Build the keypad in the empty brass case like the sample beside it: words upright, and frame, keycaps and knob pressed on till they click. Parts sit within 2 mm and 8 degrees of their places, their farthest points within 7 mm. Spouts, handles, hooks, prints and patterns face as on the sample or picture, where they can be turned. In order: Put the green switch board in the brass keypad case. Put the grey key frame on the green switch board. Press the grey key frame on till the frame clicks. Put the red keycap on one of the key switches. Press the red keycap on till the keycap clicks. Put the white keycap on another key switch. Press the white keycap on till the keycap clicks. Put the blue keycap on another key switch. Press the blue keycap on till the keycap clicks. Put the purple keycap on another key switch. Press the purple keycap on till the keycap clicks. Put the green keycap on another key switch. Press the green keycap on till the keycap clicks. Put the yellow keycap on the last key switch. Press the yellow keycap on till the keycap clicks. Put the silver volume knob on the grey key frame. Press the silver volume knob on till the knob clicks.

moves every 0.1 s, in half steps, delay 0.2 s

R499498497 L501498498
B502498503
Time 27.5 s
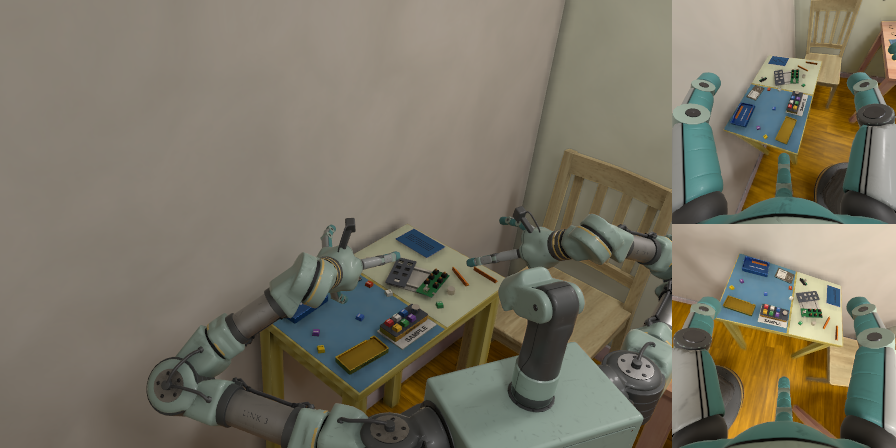C534 R592713537446561558581519555142t500418647i571541647m429541647e686707516 L515704518537545581591465478142t500582647i571459647m429459647e441716445

B508491510
B517482520
R505500506 B525474530
L508500510 B532467539
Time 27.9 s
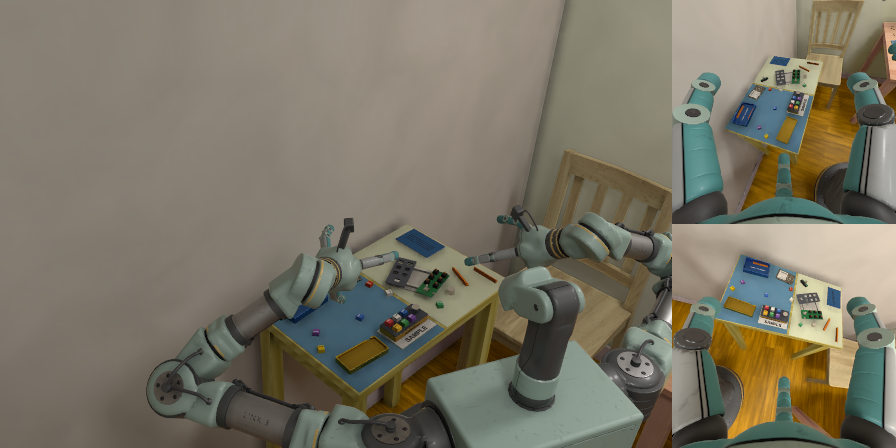C534 R591712539446561558580518557142t500418647i571541647m429541647e685707519 L514703518535544582591465480142t500582647i571459647m429459647e442716445

B539461546
B544456551
B546454555
B547453557
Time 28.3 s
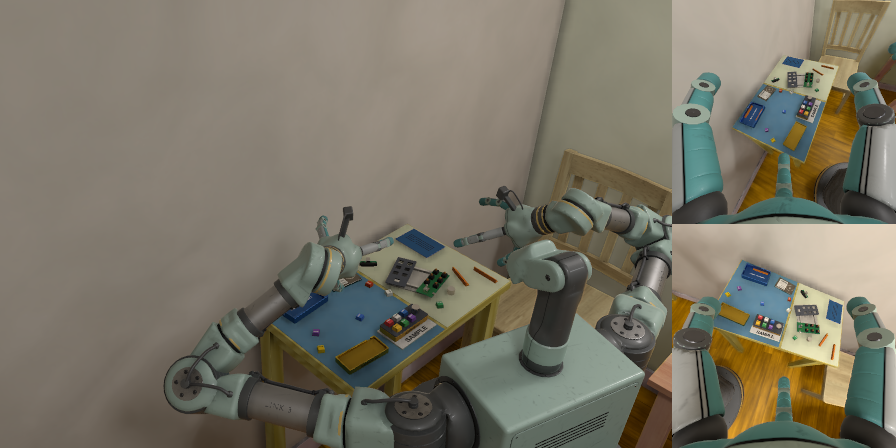C534 R586713559439561550573519566142t500418647i571541647m429541647e682707546 L512704530525545586593465491142t500582647i571459647m429459647e448716447

B547453556
B545455553
B542459549
B536464543
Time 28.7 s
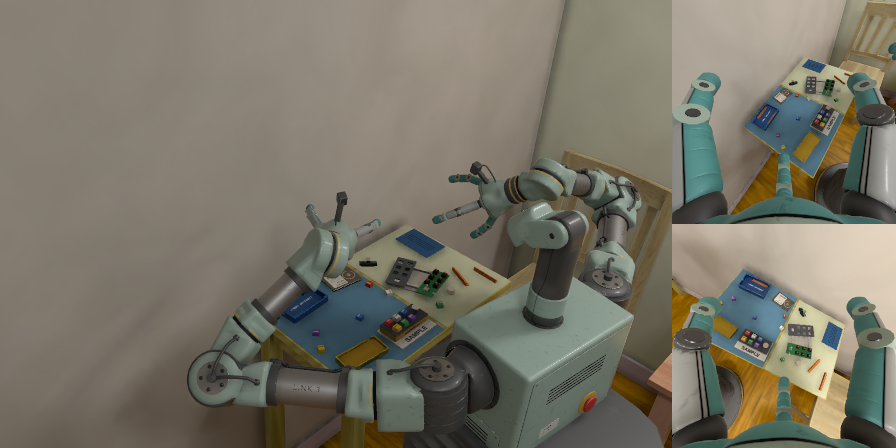C534 R574713584431561540561519577142t500418647i571541647m429541647e671707587 L506704543511545589593465506142t500582647i571459647m429459647e456716450

B529470536
B521478527
B514486516
hold
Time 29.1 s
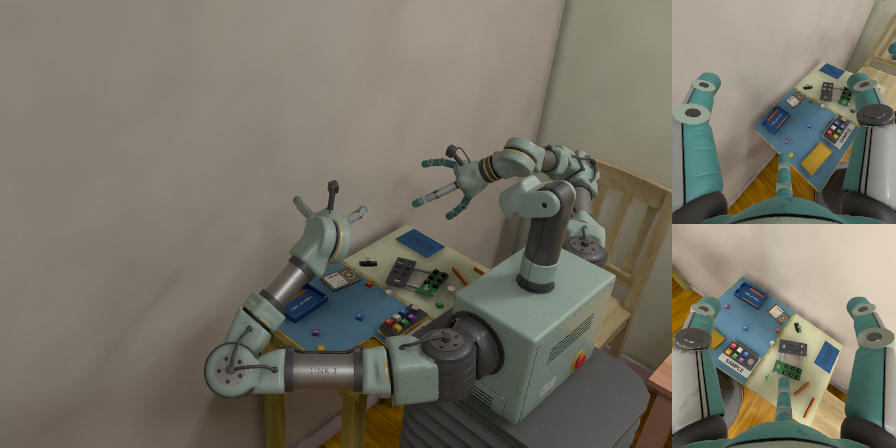C534 R563713601427561531552519583142t500418647i571541647m429541647e657707617 L500704552500545589592465518142t500582647i571459647m429459647e462716453

R500496493
hold
hold
hold
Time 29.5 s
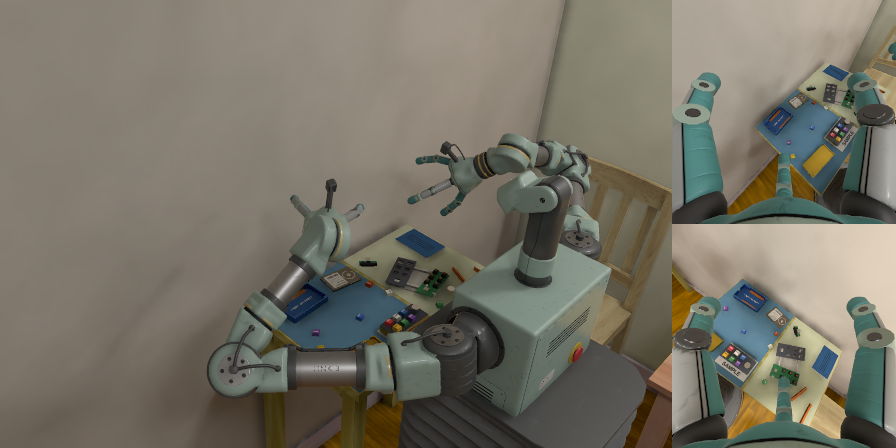C534 R561713603427561530550519584142t500418647i571541647m429541647e654707624 L499704552499545589592465519142t500582647i571459647m429459647e463716454

Rt500501500i499500500m501500500
R502502501498500499500t500509500i492496500m508496500 L501502498
R504502498497502498500t500512500i490494500m510494500 L498504492497500501500
R505508496493504496500t500511500i491494500m509494500 L494510484494500501500
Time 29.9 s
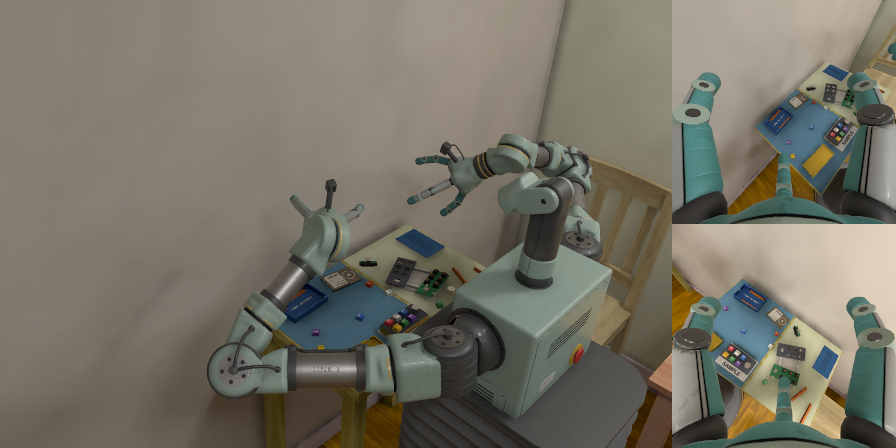C534 R561713603427561530550519584142t500419647i570541647m430541647e654707624 L499704553499545589592465519142t500582647i571459647m429459647e463716455

R504514498489506495500t500508499i491495499m509495499 L489516480492498502500
R504524501486508493500t500506500i491495500m509495500 L485526475488498504500
R505532503482510490500t500505500i491495500m509495500 L483534472485498504500
R508540506478512485500t500506500i490494500m510494500 L478544465482498505500
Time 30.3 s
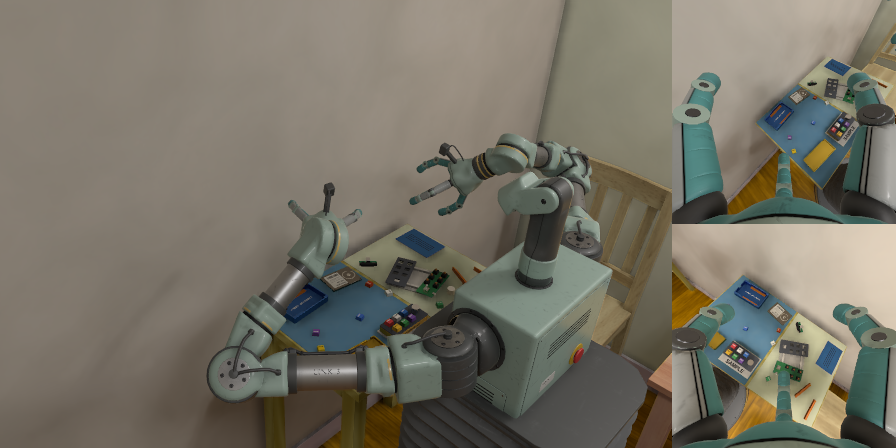C534 R561715603429564529553522582116t500433647i557533647m443533647e654707624 L498706550498548588592466521142t500582647i571459647m429459647e464716453

R508546506475514483500t500507500i490494500m510494500 L475550462479496505500
R508552506474518482500t500508500i490494500m510494500 L472554456477496506500
R510558507472520481500t500508500i490494500m510494500 L471556454475496505500
R509560508472522481500t500508500i490494500m510494500 L471556454475496505500
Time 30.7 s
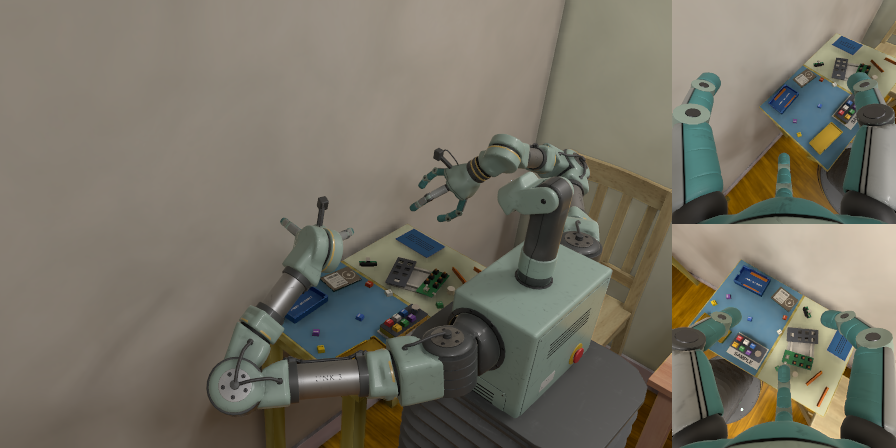C534 R563723604437574524561528574093t500441647i545526647m455526647e653709624 L493715544495558581593472526142t500582647i571459647m429459647e464717446

R509560508473522479500t500508500i490494500m510494500 L470556455475496505500
R509560508476524479500t500508500i489494500m511494500 L470558455477496506500
R509562508476524479500t500511500i489494500m511494500 L470558455477496506500
R509562508477524480500t500512500i489494500m511494500 L470558455476496508500
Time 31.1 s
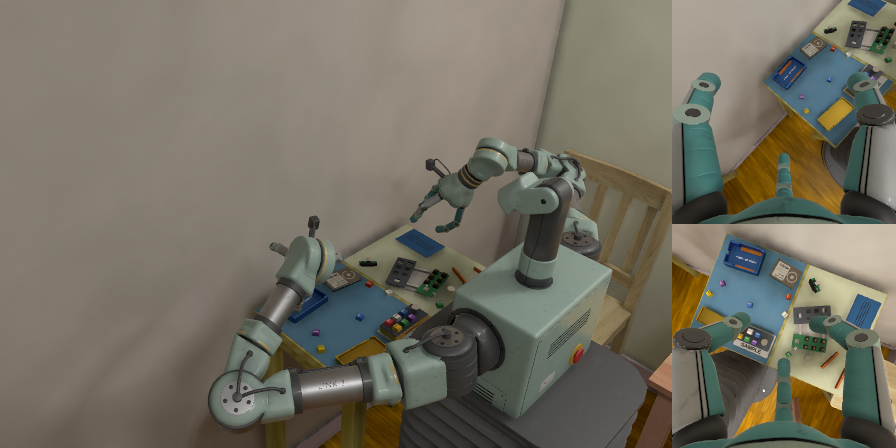C534 R564735606450585518574531559069t500451647i534519647m466519647e651713625 L487726536491570571593480532142t500582647i571459647m429459647e466716438

R509562508479524481500t500512500i489494500m511494500 L472556456474496506500
R508564510480526479500t500512500i490494500m510494500 L472558456475496505500
R508564510483526479500t500512500i495497500m505497500 L472558456475496505500
R508566510483526479500t500513500i497498500m503498500 L470558455477496506500
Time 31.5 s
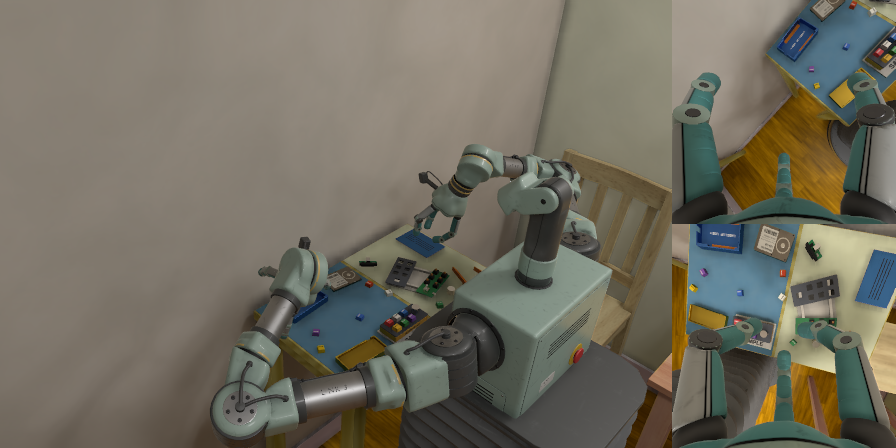C534 R566747607464592511586528543040t500465647i521512647m479512647e649717625 L481738528486579560592489536142t500582647i571459647m429459647e468717432

R508564510485526480500t500503499i495497498m505497498 L470558455476496508500
R508566510487528479500t500510496i484491492m516491492 L470558455476496508500
R508566510489526480500t500502499i497498499m503498499 L472558456476496508500
R509568508491526482500t500510497i491495495m509495495 L472558456477496506500
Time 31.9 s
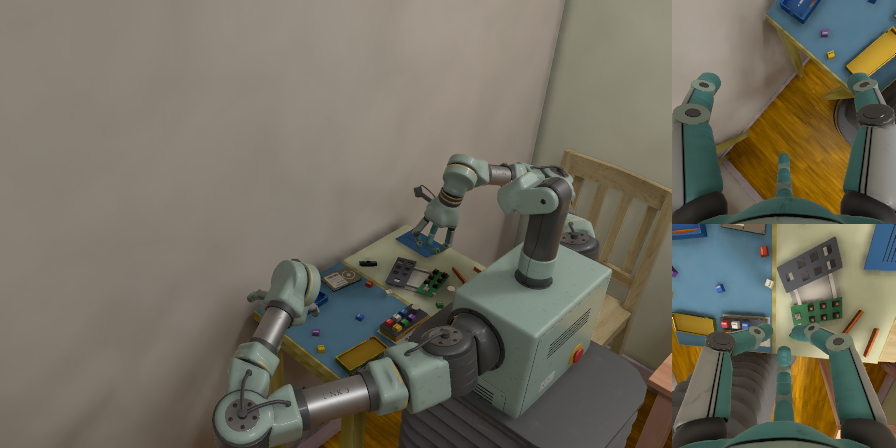C534 R567758609476597506594521527024t500477647i516510647m484510647e646721625 L476748521482586548592497539142t500582647i571459647m429459647e469718427

R506568509492524483500t500498502i508505504m492505504 L472558456477494506500
R507566507492524483500t500500501i502501501m498501501 L472558459477494506500
R505564506494520484500t500498503i508504504m492504504 L474556460477496506500
R505558506496516488500t500500501 L474552463478498507500
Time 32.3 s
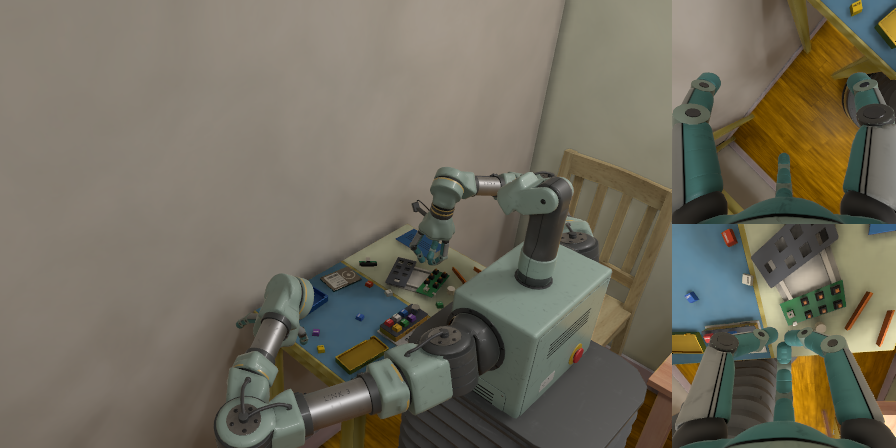C534 R569773611490600502599509508011t500482645i510506644m490506644e643726625 L469760512477592533590508542142t500582647i571459647m429459647e470719424

R504552505498512492500 L478548465481498506500
R505544503499510494500i502501500m498501500 L481542470484496506500
R504538501 L484536474485496504500
R503530499499504497500 L489528480489498502500
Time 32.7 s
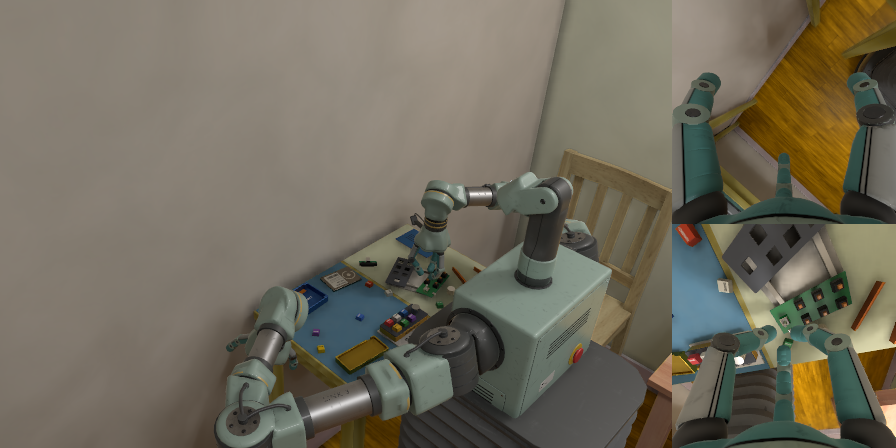C534 R570782612498600500600502498019t500482647i515508647m485508647e640731624 L465769506474594521590516542142t500582647i571459647m429459647e471720424

R500524500 L493522486492500502500
R500516500 L497516491496500502500
R503510499 L499510494
L499504497
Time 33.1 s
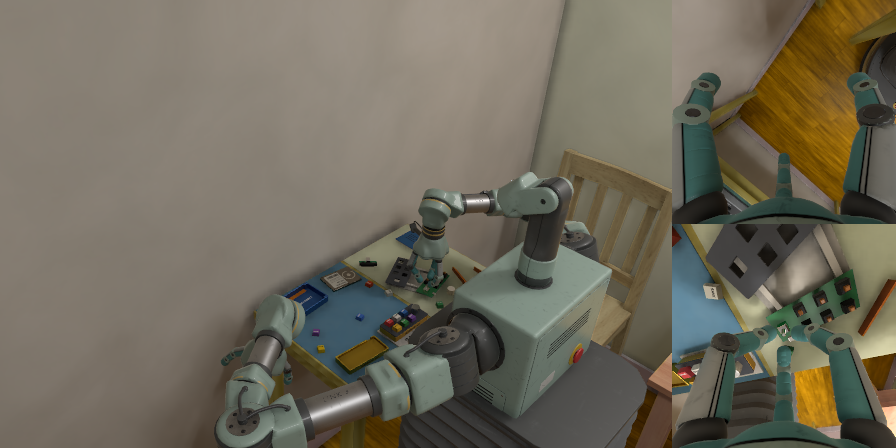C534 R570789613500600499600500495021t500482647i516509646m484509646e639734624 L462776501471595513589521542142t500582647i571459647m429459647e471722424

hold
hold
hold
hold
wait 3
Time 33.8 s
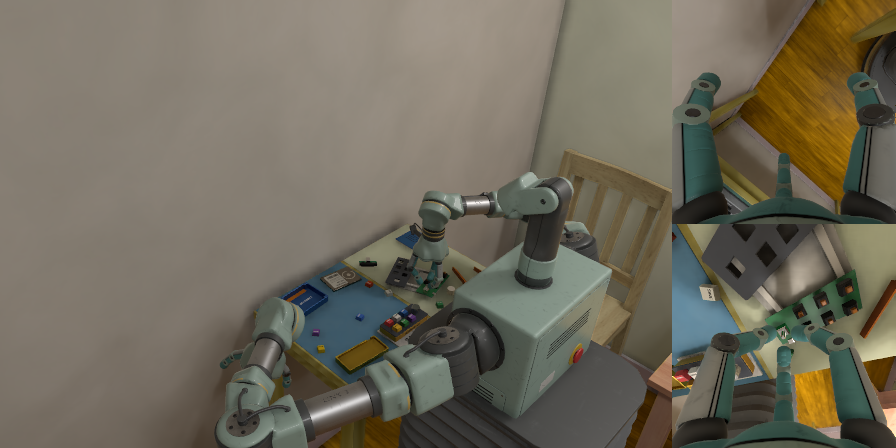C534 R570790613500600500600500495021t500482647i516509646m484509646e640735624 L461777501471595513588521542142t500582647i571459647m429459647e471722423

hold
hold
L503496499
R502496497 L504494498
hold
hold
R503496499
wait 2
R501506498t500504500i497498500m503498500
R502514497t500505500i496498500m504498500
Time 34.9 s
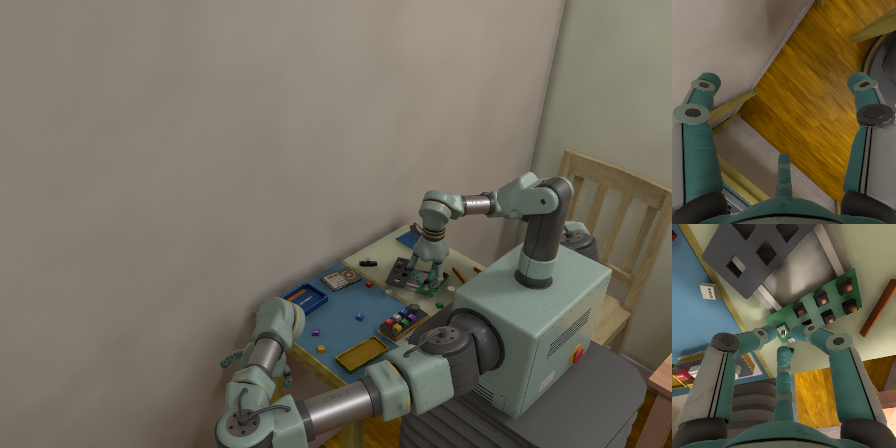C534 R570790612500600500600500495021t500482647i516509646m484509646e640735624 L462777501471595513588521542142t500582647i571459647m429459647e471722423

R502518497t500505500
R501514498t500505500i496498500m504498500
Rt500505500i496498500m504498500
Rt500505500i496498500m504498500
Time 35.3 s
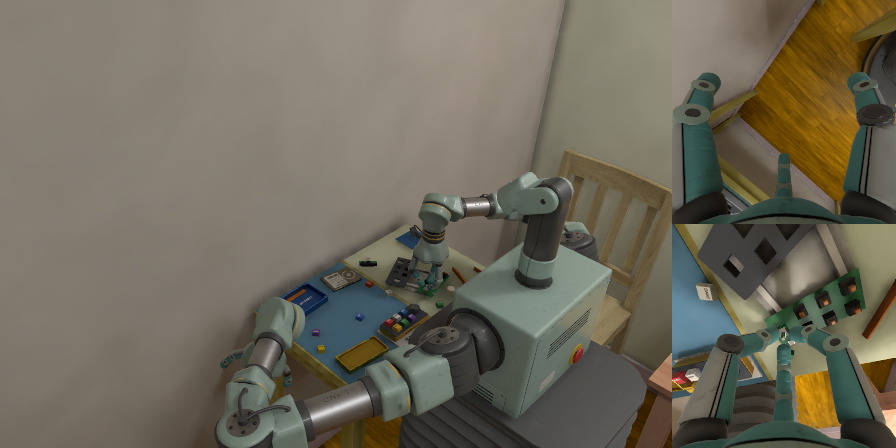C534 R570792612500600500600500495013t500486647i513507646m487507646e640736623 L462777501471595513588521542142t500582647i571459647m429459647e471722423

R503498499t500505500i496498500m504498500
Rt500505500i496498500m504497500
Rt500501499i499499499m501499499
Rt500504497i495497496m505497496
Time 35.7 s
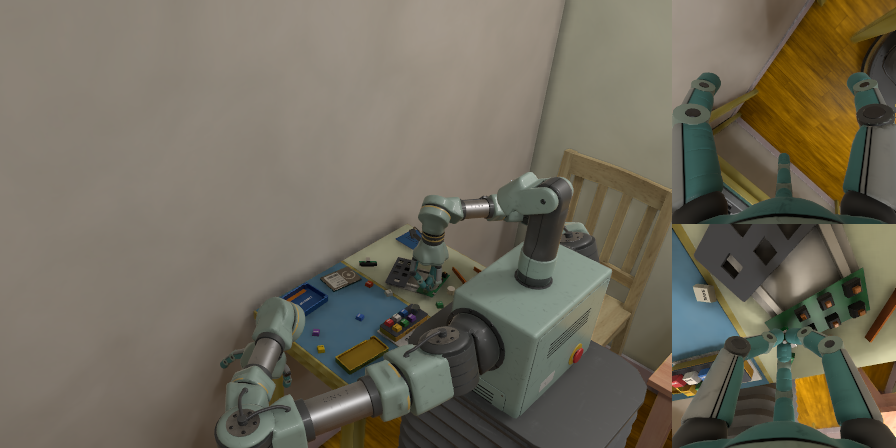C534 R570793612500600500600500495004t500491647i509505647m491506647e640737623 L462777501471595513588521542142t500582647i571459647m429459647e471722423

Rt500507495i491495494m509495494
Rt500507496i492495495
R503492499t500506497e496502499
R501484498e497500501
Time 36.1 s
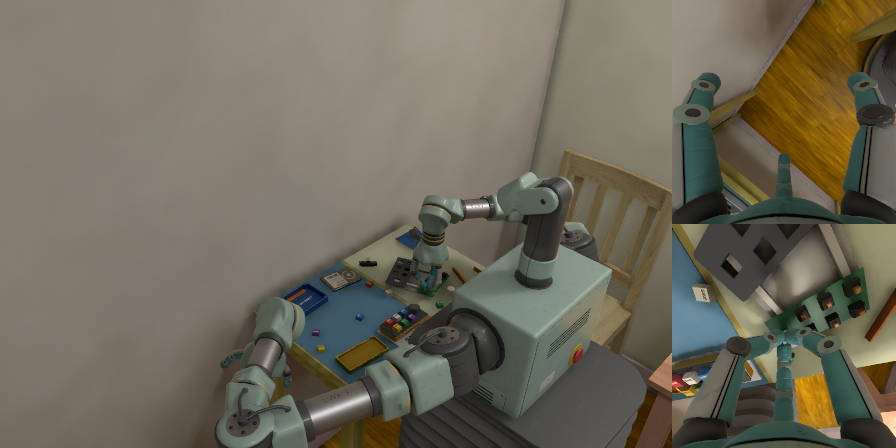C534 R570793612500600500600500495002t500493646i508505646m491505646e640737623 L462777501471595513588521542142t500582647i571459647m429459647e471722423

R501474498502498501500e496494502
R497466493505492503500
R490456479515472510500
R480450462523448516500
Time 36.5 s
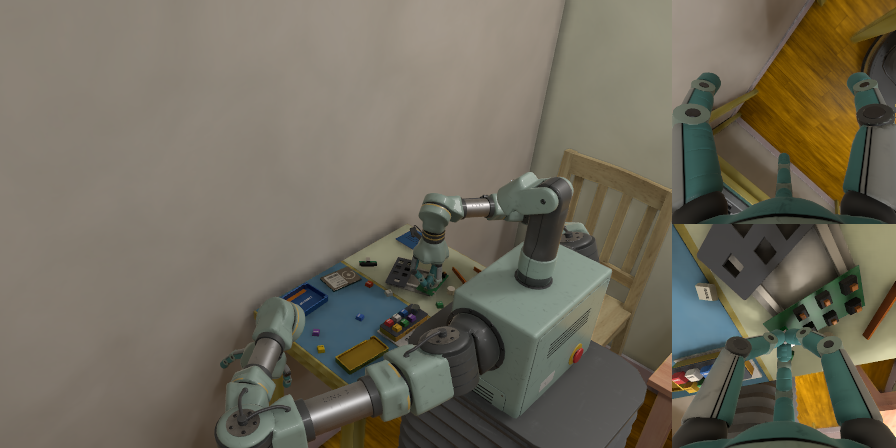C534 R570791612500600500600500495001t500493646i508504646m492505646e640736623 L462777501471595513588521542142t500582647i571459647m429459647e471722423

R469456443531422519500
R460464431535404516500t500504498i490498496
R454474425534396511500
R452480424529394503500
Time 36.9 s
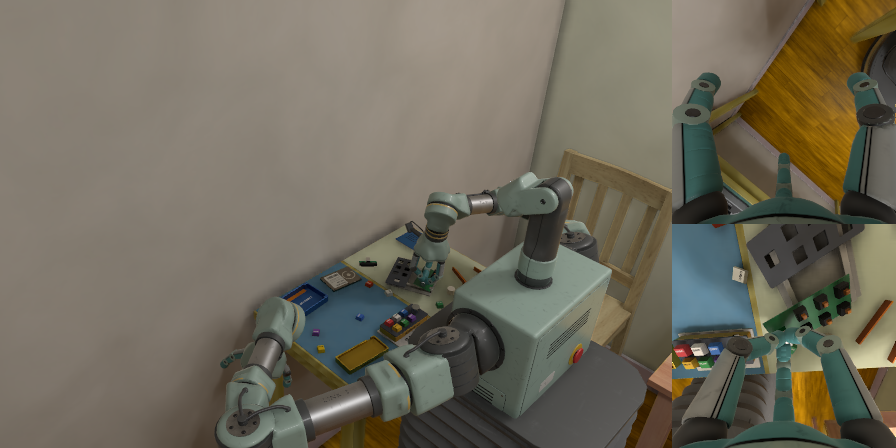C534 R566784607490599511597507524000t500495645i509503646m491504646e638732624 L462777501471595513588521542142t500582647i571459647m429459647e471722423

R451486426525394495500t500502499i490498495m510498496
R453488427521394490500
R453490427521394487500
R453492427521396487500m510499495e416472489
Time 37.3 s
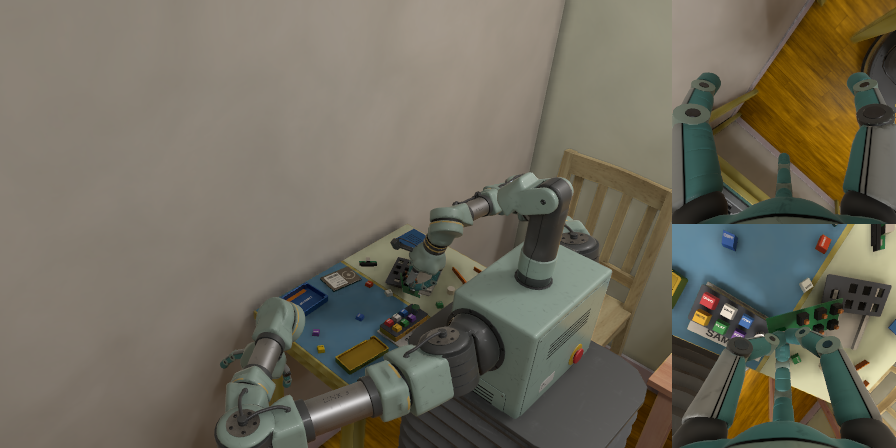C534 R557780594476595519561499579000t500495645i508504646m491503646e627727625 L462777501471595513588521542142t500582647i571459647m429459647e471722423

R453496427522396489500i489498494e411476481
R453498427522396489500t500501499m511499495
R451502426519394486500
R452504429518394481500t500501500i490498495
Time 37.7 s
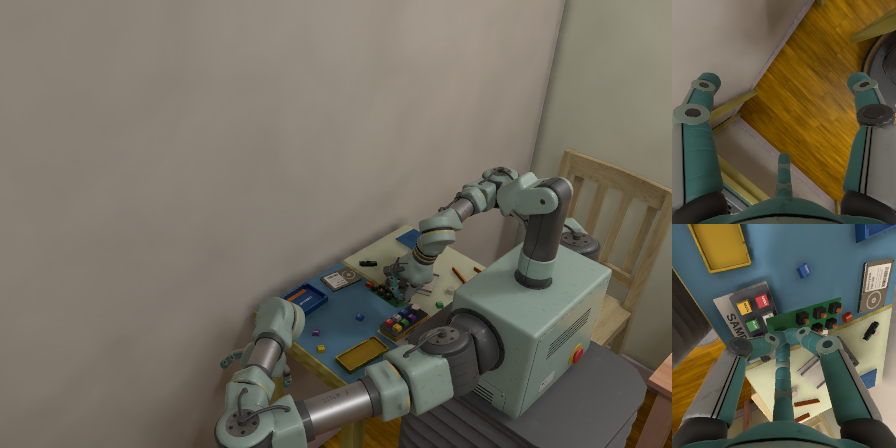C534 R548779580473595515499484599000t500495645i508504646m491503646e611721624 L462777501471595513588521542142t500582647i571459647m429459647e471722423

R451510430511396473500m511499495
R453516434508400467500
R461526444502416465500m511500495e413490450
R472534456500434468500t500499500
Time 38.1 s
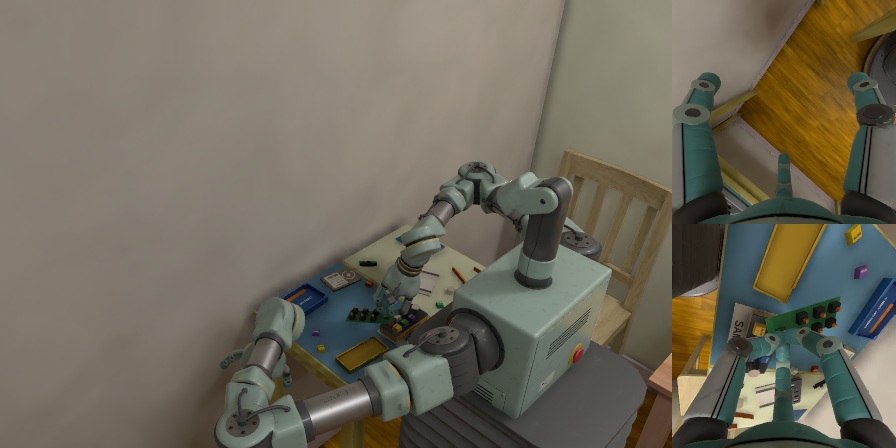C534 R538780567477597508436478574000t500495645i508504646m491504646e594715618 L462777501471595513588521542142t500582647i571459647m429459647e471722423

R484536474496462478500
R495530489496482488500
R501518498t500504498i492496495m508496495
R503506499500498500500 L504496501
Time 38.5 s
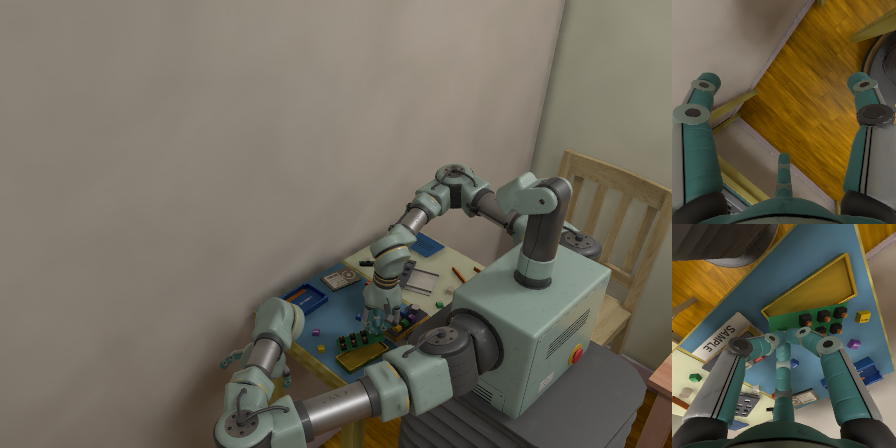C534 R532786558495600502408495539000t500494645i508504646m491504646e580714610 L461777501471595513588521542142t500582647i571459647m429459647e471722423

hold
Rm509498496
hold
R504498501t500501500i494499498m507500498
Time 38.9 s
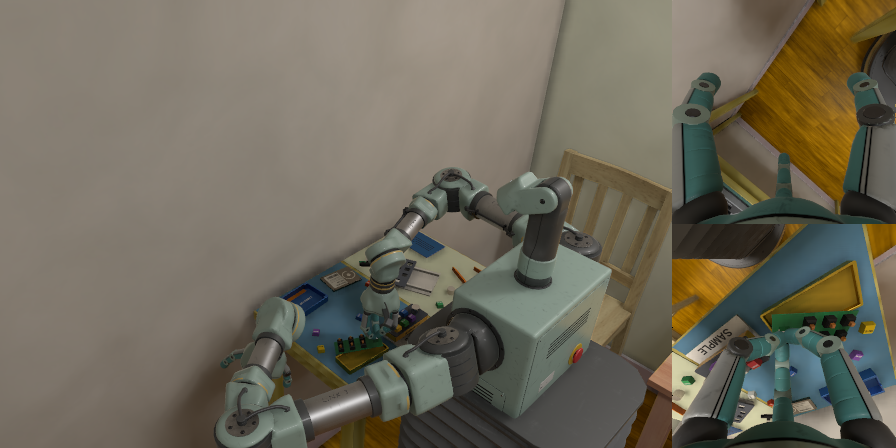C534 R532789558497600501407497537000t500496645i508503646m491502646e579715609 L462777501471595513588521542142t500582647i571459647m429459647e471722423

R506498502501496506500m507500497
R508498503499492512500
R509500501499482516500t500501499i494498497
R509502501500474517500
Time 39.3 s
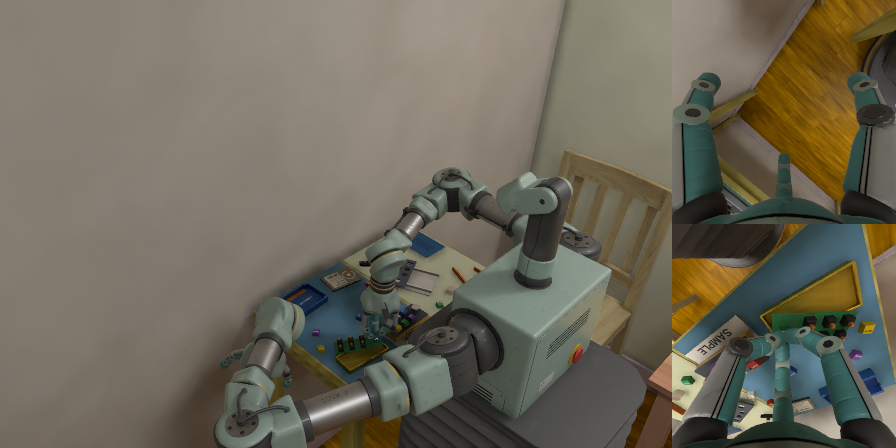C534 R532789558496600501407496536000t500495645i509504646m491503646e579715610 L462777501471595513588521542142t500582647i571459647m429459647e471722423

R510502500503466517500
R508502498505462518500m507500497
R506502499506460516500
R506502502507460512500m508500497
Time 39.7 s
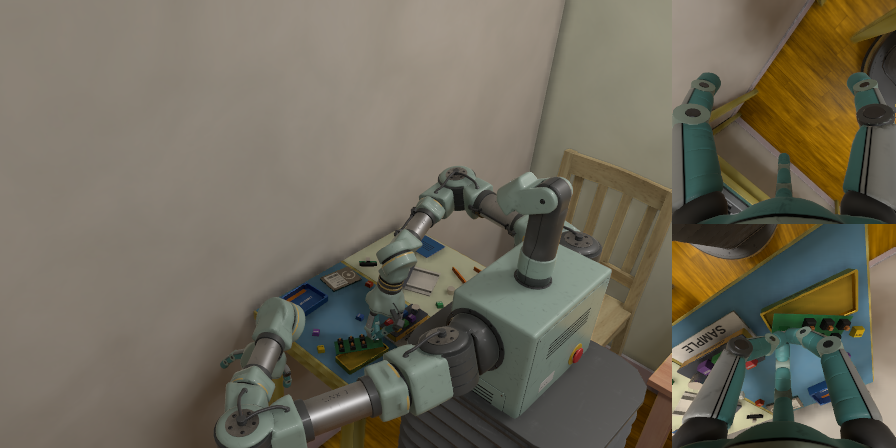C534 R533790558486599500404486522000t500495645i509504647m491503646e584716612 L462777501471595513588521542142t500582647i571459647m429459647e471722423

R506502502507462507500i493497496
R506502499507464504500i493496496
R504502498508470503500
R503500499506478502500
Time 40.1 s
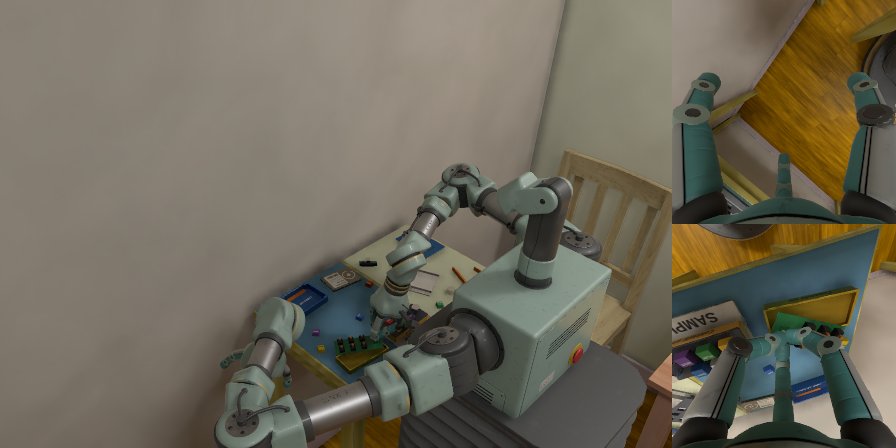C534 R533790558478598500403478497000t500495645i509505647m491503646e586714614 L462777501471595513588521542142t500582647i571459647m429459647e471722423

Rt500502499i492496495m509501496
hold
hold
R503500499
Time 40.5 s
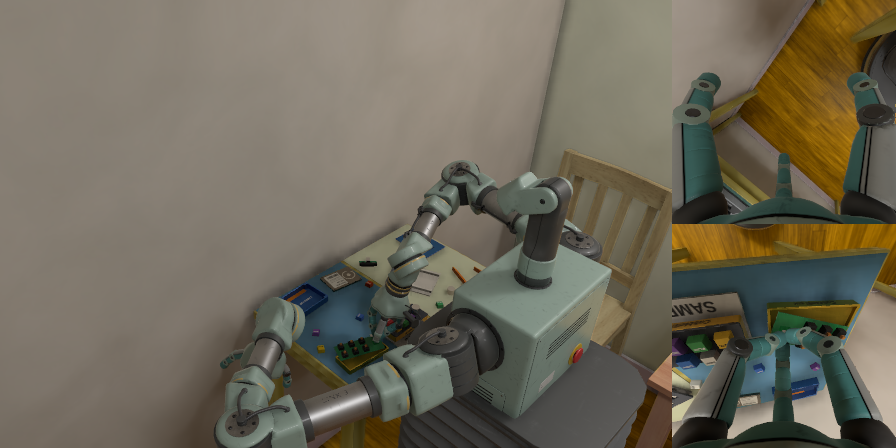C534 R534791558477597500404477482000t500495645i509505646m491503646e586713614 L462777501471595513588521542142t500582647i571459647m429459647e471722423

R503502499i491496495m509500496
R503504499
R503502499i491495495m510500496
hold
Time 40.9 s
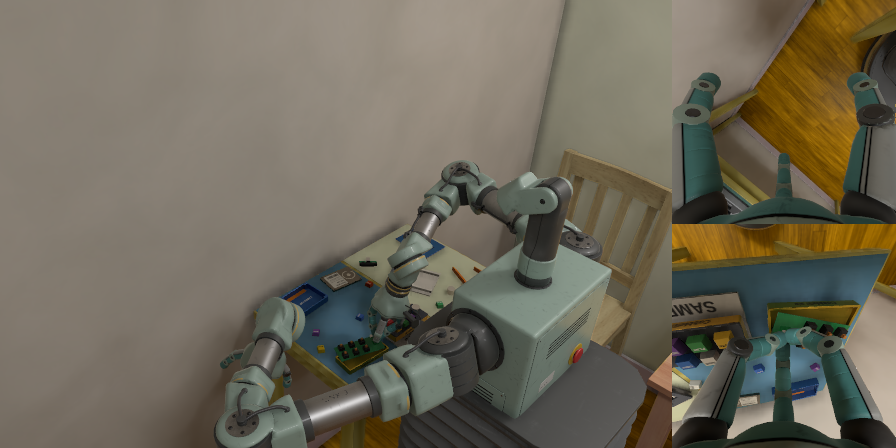C534 R534791558477597500404477481000t500496645i509504646m492503646e585713614 L462777501471595513588521542142t500582647i571459647m429459647e471722423

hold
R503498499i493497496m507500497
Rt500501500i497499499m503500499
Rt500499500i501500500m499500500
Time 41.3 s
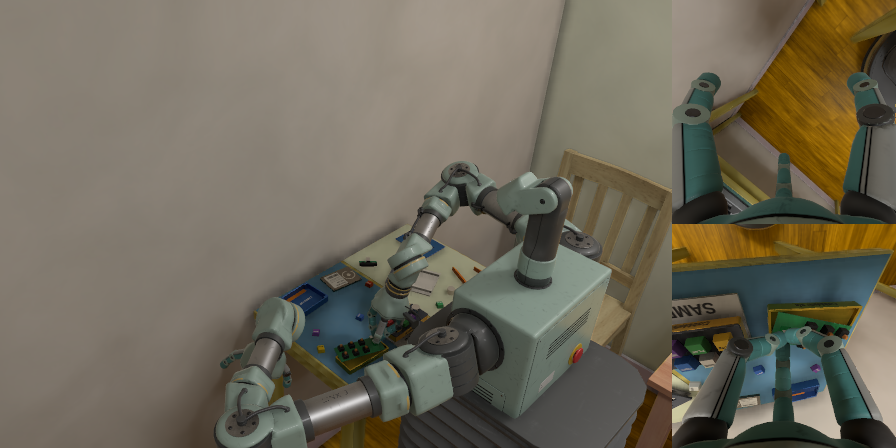C534 R534792558477597500404477482000t500496645i509504646m492503646e585713614 L462777501471595513588521542142t500582647i571459647m429459647e471722423

Rt500498500i502501500m498501500
R500494500499506497500t500496500i503502500m497502500
R500492500499514494500t500495500i503502500m497503500
R498490499497524491500t500490501i506504500m494505500
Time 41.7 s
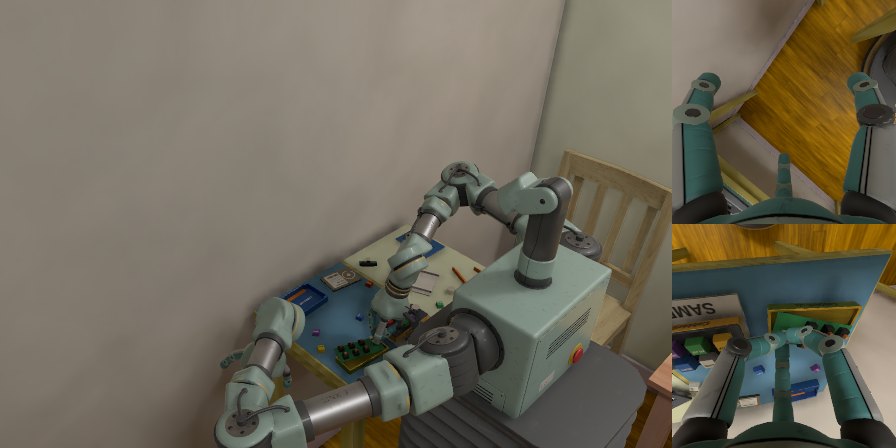C534 R534792558477597500404477482003t500494645i511505646m490503646e585713614 L462777501471595513588521542142t500582647i571459647m429459647e471722423

R498490499493532488500t500491501i504503500m496504500
R498492499493540486500t500493501
R498492499493542486500e488516492
R498494499496544485500m499501500
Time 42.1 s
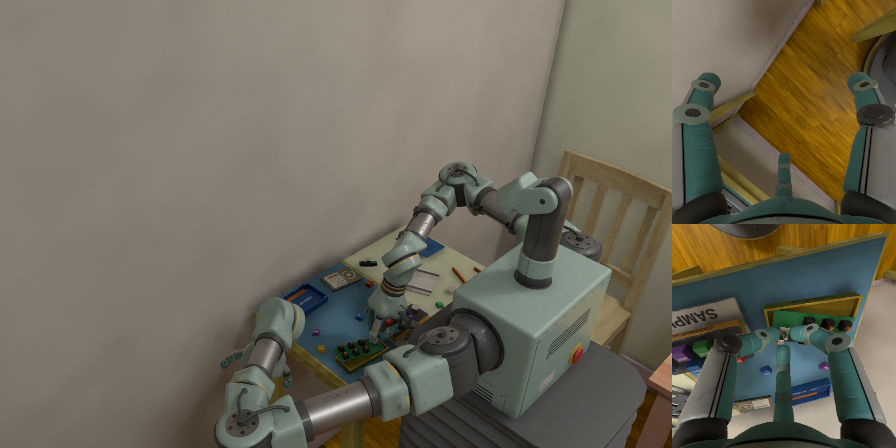C534 R533791558482598500402482494016t500485646i515508646m485507646e584713612 L462777501471595513588521542142t500582647i571459647m429459647e471722423

R498494499496544485500
R500496500496544488500
R500498500498544489500
R500498500498544492500
